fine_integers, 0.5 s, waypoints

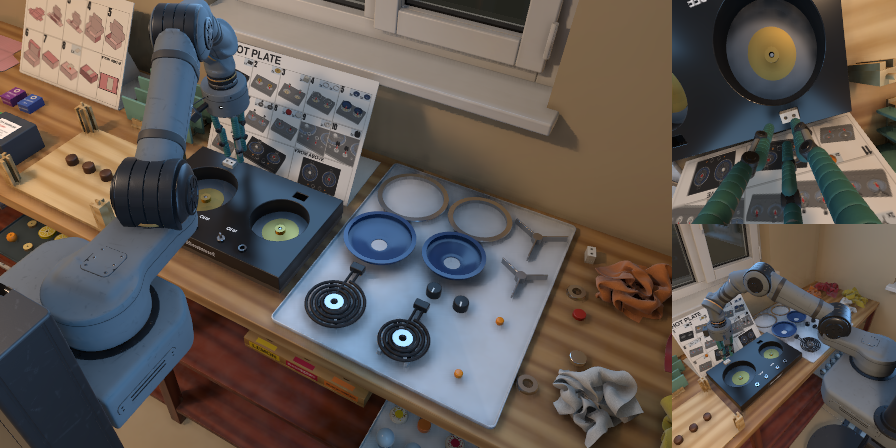R 649 230 97, 7 0 -100, -43 90 -3, 31. Base. Camera -228 -544 982, 62 35 -70, 50 -87 1
64901,22982,9717,-6823,29966,-170,3115,0,0,0

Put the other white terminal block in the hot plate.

66472,8458,12412,1402,29026,894,3114,-1,-1,-1
